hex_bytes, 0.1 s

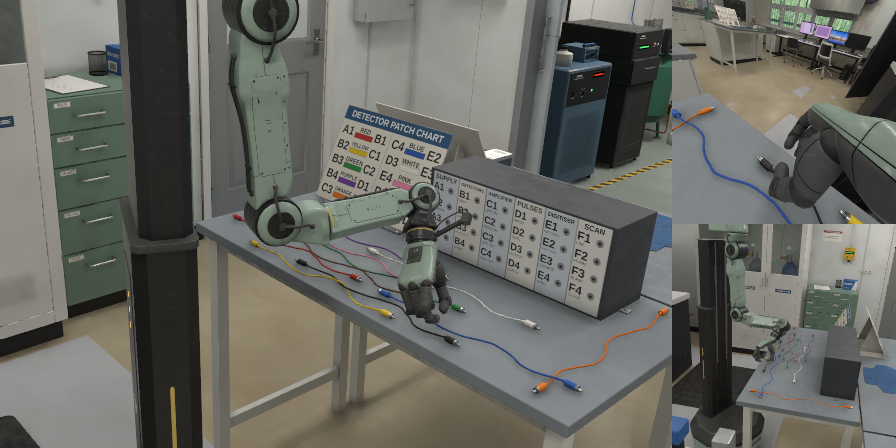R 249 780 1434, 36 91 -20, -48 -1 -88, 14, tips 22 33 128, 23 80 131, 8 52 90, -13 49 80. Base. Camera 831, 2 37 93, 100 -4 0

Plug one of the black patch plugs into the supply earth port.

7FC7FA806800800800DF4800800800800800800800800800800800800800800800
